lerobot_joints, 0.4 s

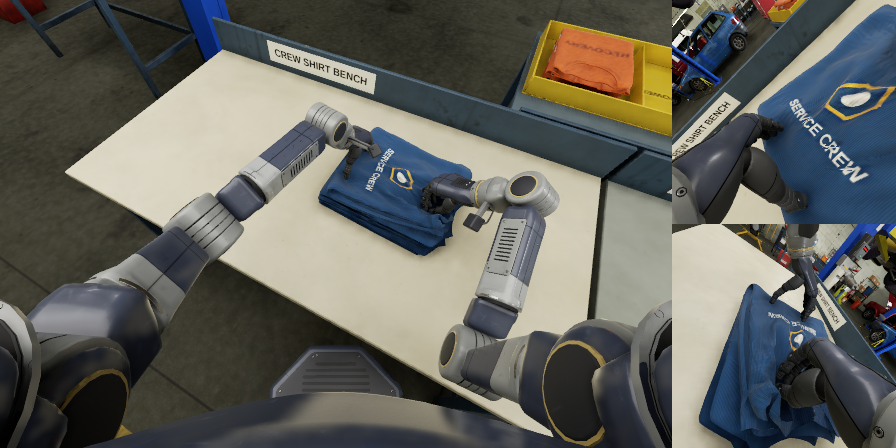R joints 18 15 7 91 40 -87 -58, 486 -234 81, 7 14 -99, 77 62 15, 2, tips 14 39 125, 21 55 125, 4 56 125, -13 56 122, -27 58 110. L joints -4 55 -50 46 38 -51 3, 639 -60 80, 1 -1 -100, -82 57 -1, 96, tips 16 9 123, 21 -106 124, 4 -106 125, -13 -107 121, -28 -103 103. Torso joints 640. Base. Head 0 60. Camera 98 0 684, 50 0 -87, 0 -100 0
{"right_j1.pos": 17.8, "right_j2.pos": 15.1, "right_j3.pos": 6.9, "right_j4.pos": 91.3, "right_j5.pos": 39.7, "right_j6.pos": -86.6, "right_j7.pos": -58.1, "right_grip.pos": 2, "right_thumb_x.pos": 13.6, "right_thumb_y.pos": 38.8, "right_thumb_z.pos": 124.5, "right_index_x.pos": 21.3, "right_index_y.pos": 55.3, "right_index_z.pos": 125.0, "right_middle_x.pos": 4.0, "right_middle_y.pos": 56.0, "right_middle_z.pos": 125.4, "right_ring_x.pos": -12.5, "right_ring_y.pos": 56.3, "right_ring_z.pos": 121.7, "right_little_x.pos": -27.3, "right_little_y.pos": 57.9, "right_little_z.pos": 109.6, "left_j1.pos": -3.8, "left_j2.pos": 55.2, "left_j3.pos": -50.2, "left_j4.pos": 45.5, "left_j5.pos": 37.6, "left_j6.pos": -51.0, "left_j7.pos": 2.9, "left_grip.pos": 100, "left_thumb_x.pos": 15.7, "left_thumb_y.pos": 8.5, "left_thumb_z.pos": 122.7, "left_index_x.pos": 21.1, "left_index_y.pos": -106.1, "left_index_z.pos": 124.0, "left_middle_x.pos": 4.0, "left_middle_y.pos": -106.3, "left_middle_z.pos": 125.2, "left_ring_x.pos": -12.8, "left_ring_y.pos": -107.1, "left_ring_z.pos": 121.3, "left_little_x.pos": -27.9, "left_little_y.pos": -103.2, "left_little_z.pos": 102.9, "t1.pos": 639.6, "forward.pos": 0.0, "left.pos": 0.0, "turn_left.pos": 0.0, "pan.pos": -0.1, "tilt.pos": 60.2}

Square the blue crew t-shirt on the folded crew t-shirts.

{"right_j1.pos": 18.1, "right_j2.pos": 15.9, "right_j3.pos": 6.8, "right_j4.pos": 92.2, "right_j5.pos": 39.3, "right_j6.pos": -88.3, "right_j7.pos": -57.7, "right_grip.pos": 26, "right_thumb_x.pos": 12.8, "right_thumb_y.pos": 23.7, "right_thumb_z.pos": 125.3, "right_index_x.pos": 21.3, "right_index_y.pos": 62.3, "right_index_z.pos": 125.0, "right_middle_x.pos": 4.1, "right_middle_y.pos": 66.0, "right_middle_z.pos": 125.4, "right_ring_x.pos": -12.5, "right_ring_y.pos": 65.4, "right_ring_z.pos": 120.8, "right_little_x.pos": -27.3, "right_little_y.pos": 63.9, "right_little_z.pos": 109.6, "left_j1.pos": -3.8, "left_j2.pos": 55.2, "left_j3.pos": -50.2, "left_j4.pos": 45.4, "left_j5.pos": 37.7, "left_j6.pos": -51.1, "left_j7.pos": 2.7, "left_grip.pos": 100, "left_thumb_x.pos": 14.8, "left_thumb_y.pos": 7.5, "left_thumb_z.pos": 123.1, "left_index_x.pos": 21.1, "left_index_y.pos": -106.5, "left_index_z.pos": 124.3, "left_middle_x.pos": 3.9, "left_middle_y.pos": -106.0, "left_middle_z.pos": 125.5, "left_ring_x.pos": -12.8, "left_ring_y.pos": -107.0, "left_ring_z.pos": 121.3, "left_little_x.pos": -28.0, "left_little_y.pos": -103.6, "left_little_z.pos": 102.3, "t1.pos": 639.2, "forward.pos": 0.0, "left.pos": 0.0, "turn_left.pos": 0.0, "pan.pos": -0.1, "tilt.pos": 60.1}
